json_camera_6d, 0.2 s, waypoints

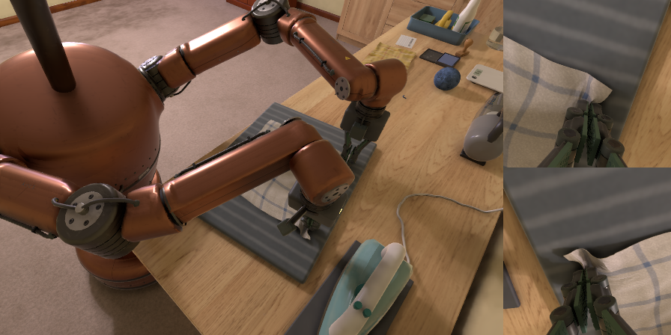R 141 131 672, 12 46 88, -84 -43 34, 2. L 270 -16 806, -3 65 76, 84 43 -33, 2. Camera 1392, 3 -65 -76
{"right": {"position": [0.141, 0.131, 0.672], "rotation": [-0.530, 0.781, -0.330, -0.839, -0.427, 0.337], "gripper": 0.002}, "left": {"position": [0.270, -0.016, 0.806], "rotation": [0.542, -0.626, 0.561, 0.840, 0.429, -0.333], "gripper": 0.002}}

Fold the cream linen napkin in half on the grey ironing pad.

{"right": {"position": [0.127, 0.103, 0.657], "rotation": [-0.538, 0.777, -0.327, -0.834, -0.433, 0.341], "gripper": 0.000}, "left": {"position": [0.255, -0.044, 0.791], "rotation": [0.549, -0.627, 0.552, 0.835, 0.433, -0.339], "gripper": 0.000}}
